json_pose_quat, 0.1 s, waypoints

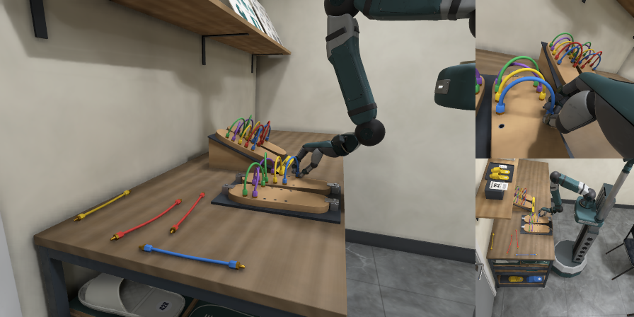R 473 -22 46, 43 26 -87, 82 -51 25, 7, tips 16 36 124, 25 58 126, 6 58 125. Base. Camera 219 822 307, 48 -84 -25, -87 -50 1
{"arm": {"position": [0.473, -0.022, 0.046], "rotation": [0.000, -0.831, -0.493, -0.259], "gripper": 0.007, "thumb": [0.016, 0.036, 0.124], "index": [0.025, 0.058, 0.126], "middle": [0.006, 0.058, 0.125]}, "base": [0.000, 0.000, 0.000]}

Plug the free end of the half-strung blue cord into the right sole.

{"arm": {"position": [0.474, -0.022, 0.045], "rotation": [0.004, -0.834, -0.489, -0.257], "gripper": 0.020, "thumb": [0.015, 0.030, 0.125], "index": [0.024, 0.065, 0.125], "middle": [0.006, 0.065, 0.125]}}
